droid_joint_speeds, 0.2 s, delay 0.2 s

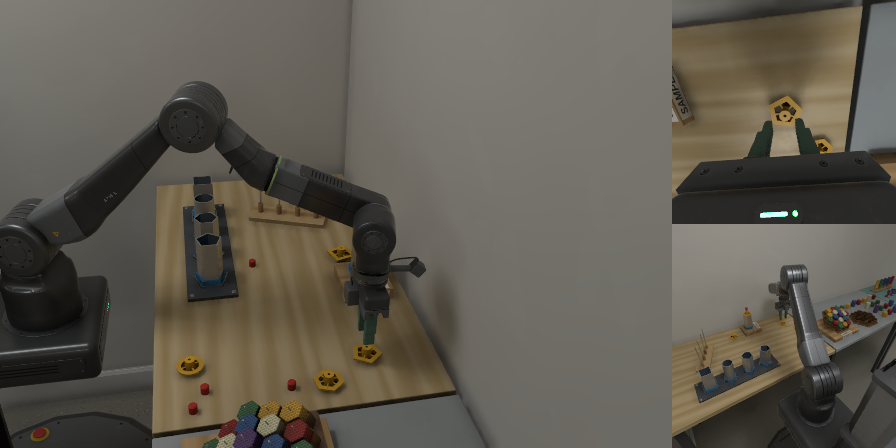R joints 15 59 51 0 70 -15, 684 -235 862, 0 0 -100, 0 -100 0, 32. Torso joints 410. Base. Camera 391 -1177 1672, 20 84 -50, 98 -21 4

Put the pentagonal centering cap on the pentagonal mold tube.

[0.00, 0.00, 0.00, 0.00, -0.01, 0.00, 0.71, 0.000, 0.000, 0.000, 0.00]
